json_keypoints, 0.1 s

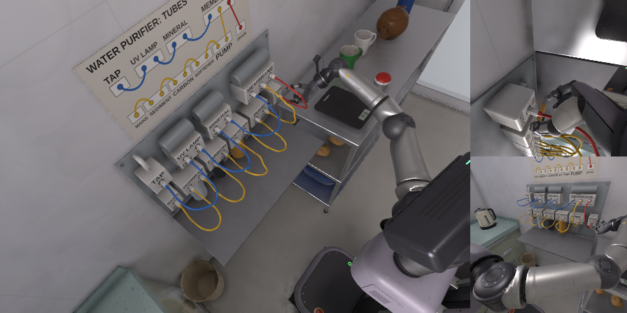R 625 -355 1000, 68 73 1, -9 9 -99, 33, tips 12 8 104, 12 71 105, 5 36 62, -8 34 55. Base. Camera 211 270 1786, 43 -31 -85, -75 -65 -15
{"arm": {"points": [543.2, -443.3, 999.7, 627.2, -357.7, 1026.9, 622.5, -352.9, 973.9], "thumb": [12.5, 7.7, 104.2], "index": [12.4, 71.3, 105.2], "middle": [4.9, 36.1, 62.2], "ring": [-8.4, 33.8, 55.3]}, "base": [0.0, 0.0, 0.000]}

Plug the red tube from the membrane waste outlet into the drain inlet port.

{"arm": {"points": [495.4, -475.7, 1002.1, 579.1, -389.9, 1029.0, 574.6, -385.3, 976.7], "thumb": [12.7, 8.3, 104.3], "index": [12.7, 70.7, 105.5], "middle": [4.7, 36.2, 62.8], "ring": [-8.4, 33.8, 55.4]}, "base": [0.1, 0.0, 0.000]}
